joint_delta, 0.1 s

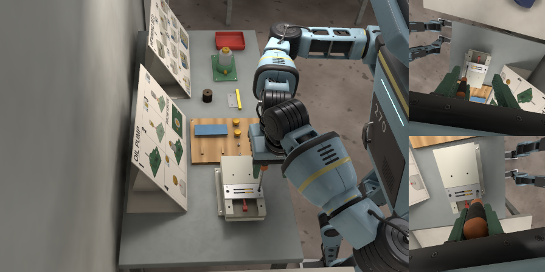R joints 103 9 -84 91 90 -96 -13, 430 22 229, 0 0 -100, -100 -8 0, 29. L joints 116 38 -82 99 -74 100 154, 453 164 346, 0 -9 -100, 100 0 0, 60. Torso joints 496. Base. Camera 667 791 1193, -5 -66 -75, -100 5 3

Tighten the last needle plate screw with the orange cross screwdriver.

R501496498493500503206471 L499500500500500500500500 B500500500
